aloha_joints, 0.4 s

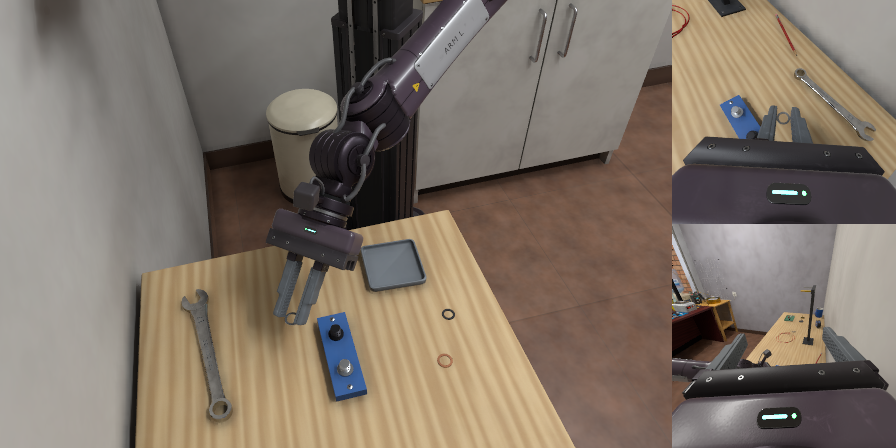R joints 6 30 -27 120 -31 -6 -148, 472 45 428, 48 87 -7, 88 -48 6, 110. L joints -1 21 -23 77 10 -25 -150, 568 258 69, 76 7 -64, 10 -100 1, 19. Torso joints 930. Camera 862 558 647, -56 -41 -72, -54 84 -7
[-0.011, 0.358, -0.400, 1.335, 0.173, -0.429, -2.614, 0.18, 0.105, 0.532, -0.475, 2.098, -0.538, -0.103, -2.576, 1.00, 0.930]

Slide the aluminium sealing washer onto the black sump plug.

[-0.089, 0.405, -0.364, 1.350, 0.210, -0.391, -2.564, 0.14, 0.107, 0.531, -0.474, 2.095, -0.538, -0.102, -2.576, 1.00, 0.930]
